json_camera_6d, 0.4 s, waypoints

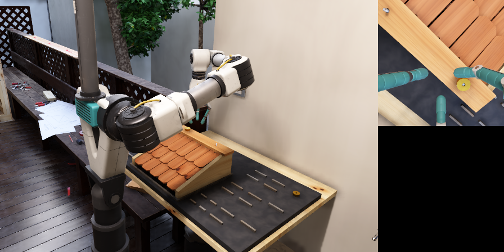R 37 -26 1454, -3 92 39, -81 -25 52, 45, tips 0 -29 199, 25 14 199, -25 14 199. Base. Camera 764, 3 -92 -39
{"arm": {"position": [0.037, -0.026, 1.454], "rotation": [-0.579, 0.305, -0.756, -0.815, -0.249, 0.524], "gripper": 0.045, "thumb": [0.000, -0.029, 0.199], "index": [0.025, 0.014, 0.199], "middle": [-0.025, 0.014, 0.199]}, "base": [0.000, 0.000, 0.000]}

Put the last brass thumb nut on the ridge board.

{"arm": {"position": [0.169, 0.044, 1.378], "rotation": [-0.111, 0.383, -0.917, -0.993, -0.073, 0.089], "gripper": 0.045, "thumb": [0.000, -0.029, 0.199], "index": [0.026, 0.015, 0.199], "middle": [-0.025, 0.014, 0.199]}, "base": [0.000, 0.000, 0.000]}
